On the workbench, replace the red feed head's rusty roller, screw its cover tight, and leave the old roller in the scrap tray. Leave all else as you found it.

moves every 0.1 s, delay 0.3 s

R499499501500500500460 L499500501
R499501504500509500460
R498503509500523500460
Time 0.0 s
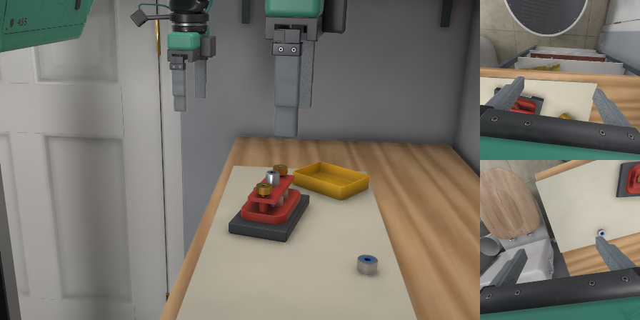C519 R510533380501600500524500597110e438491323 L474554493499600501524500597110e514444556

R498507515500538500468 L499499500
R497510519499548500500
R497512523499553500500
R497513526500555500500
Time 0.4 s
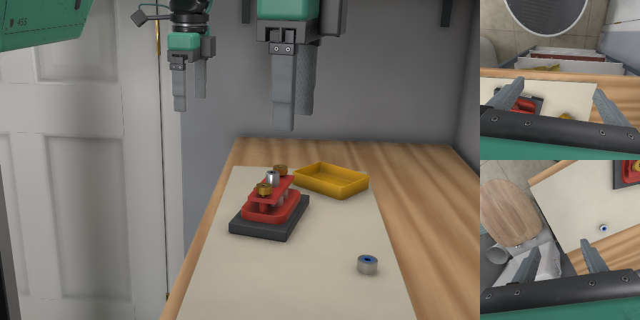C519 R510535384501600500552499586042e440493324 L474554493499600501524499597110e514444556

R497514527500556500500
R497514527500555500500
R497514527500555499500
R496514527500556499500
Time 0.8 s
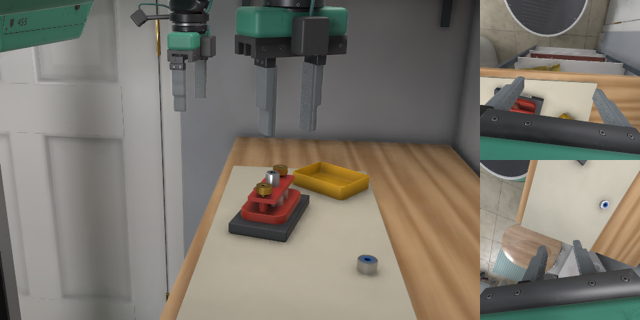C519 R509541393500600500597500525041e445498328 L474554493499600501524500597110e514444556

R496514527499555500500
R497514528500555500500
R497515528500555500500
R497515527499556499500
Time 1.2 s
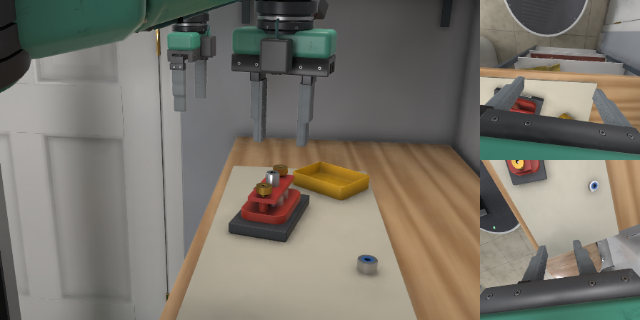C519 R509547405500600500586500449041e450506335 L474554493499600501524499597110e514444556

R497514527499556499500e512511517
R497514527500556499500e512508516
R497514527500556500500
R496515527500555500500e509516521
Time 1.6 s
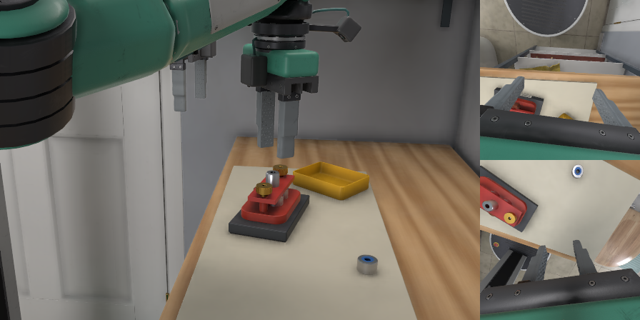C519 R508553416500600500524500403041e454514342 L474554493499600501524500597110e514444556

R496515527500555500500e510511520
R497514527500555499500
R497514526499555499500e508516522
R496514527499555500500e508513522
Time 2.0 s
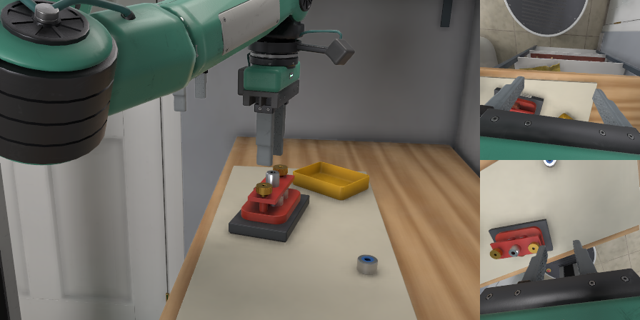C519 R507560427500600500447500415041e459519350 L474554493499600501524500597110e514444556

R497513525500556500500e505515522
R497512522500556499500
R497509516500548499500
R498506512500537500500
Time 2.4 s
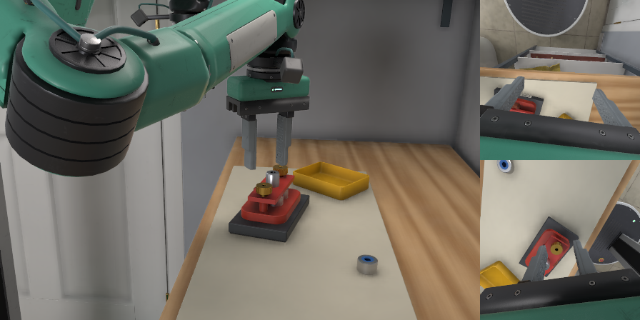C519 R507566438500600500402500478041e462525359 L474554493499600501524500597110e514444556

R498503507500524500500
hold
hold
hold
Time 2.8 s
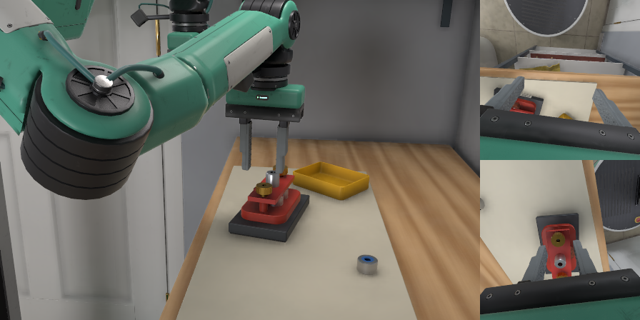C519 R507569444500600500405500533041e460533366 L474554493499600501524500597110e514444556

hold
hold
hold
R498498500
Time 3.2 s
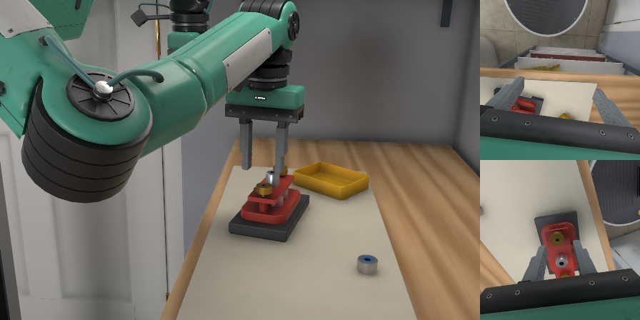C519 R506569444500600500406500534041e460533366 L474554493499600501524500597110e514444556

hold
hold
hold
R501505496
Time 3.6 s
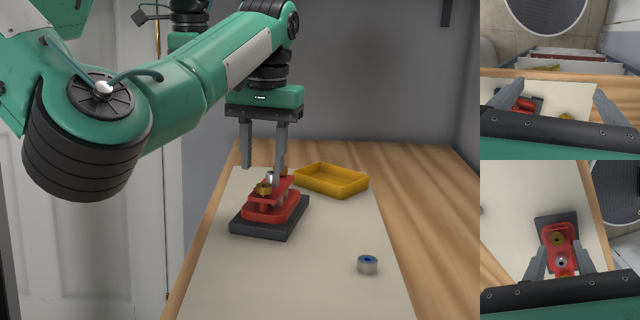C519 R506569444500600500406500534041e460533366 L474554493499600501524500597110e514444556

R502511494
R501514495
R500514499
R499513500500500499500
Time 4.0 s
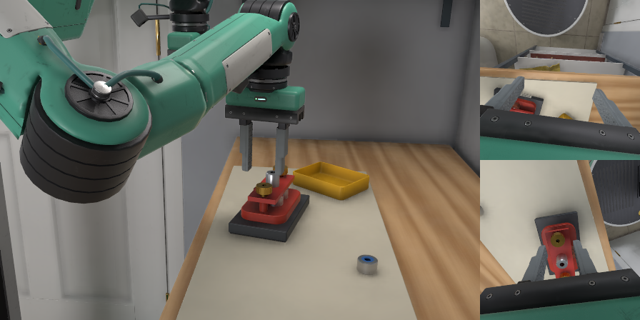C519 R507571442500600500406500534041e459533365 L474554493499600501524500597110e514444556

R499511500
R499508500
R499505500
hold
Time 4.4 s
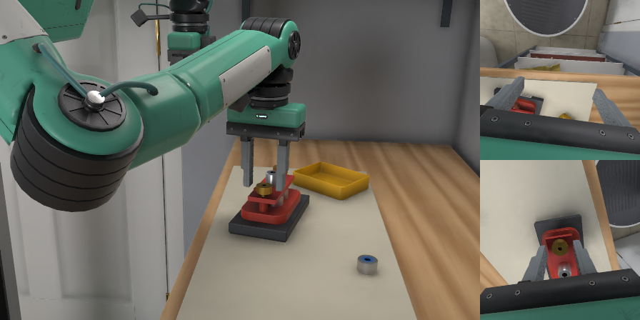C519 R507577442500600500406500534041e458535365 L474554493499600501524500597110e514444556

hold
R499499499500500500460
R499499499500500500460
R499499500500500500462
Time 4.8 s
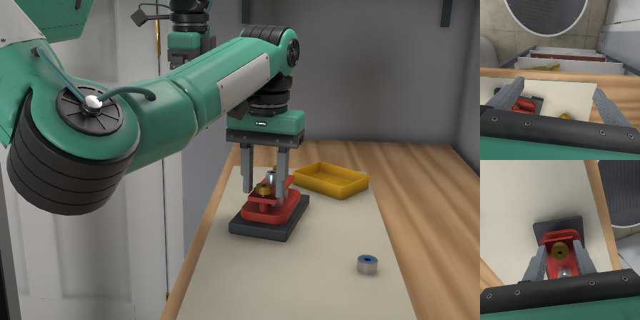C519 R507578442500600500406500534041e457536365 L474554493499600501524500597110e514444556

R499499500
hold
hold
R499499500500490500500
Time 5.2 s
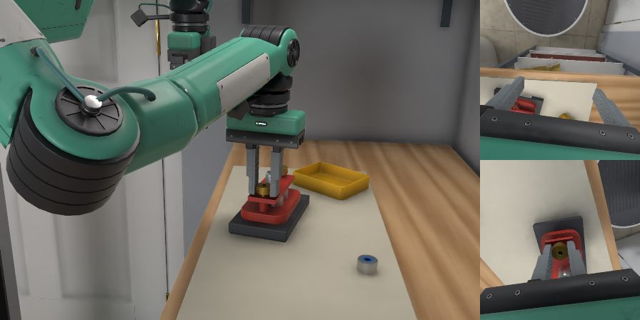C519 R507578442500600500406500534023e457536365 L474554493499600501524500597110e514444556

R499500500500480500500
R499500500500478500500
R499501500500483500500
R499501500500491500500
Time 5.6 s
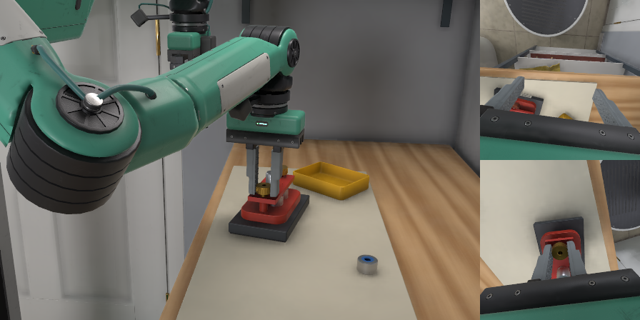C519 R507578442500600500402500521023e458534364 L474554493499600501524500597110e514444556

hold
R499501500500499500500
hold
hold
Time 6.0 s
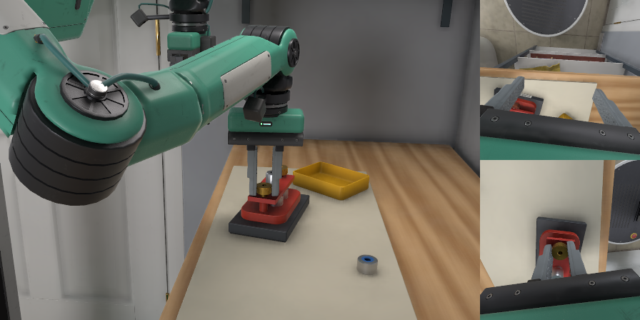C519 R507578442500600500400500506023e459533364 L474554493499600501524500597110e514444556

R499501500500484500500
R499500500500466500500
R499500500500453500500
R499500500500447500500
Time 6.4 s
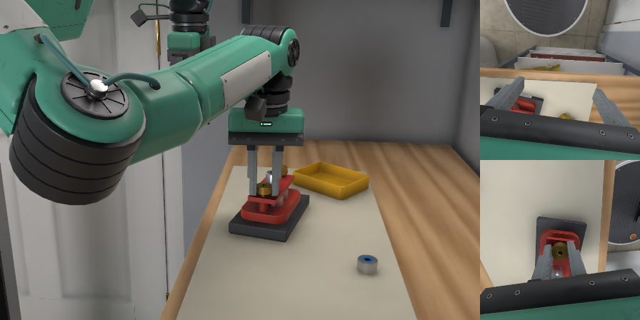C519 R507578442501600500400501497023e459532363 L474554493499600501524500597110e514444556

R499499500500444500500
R499499500500444500500
R499499500500444500500
R499499500500444500500
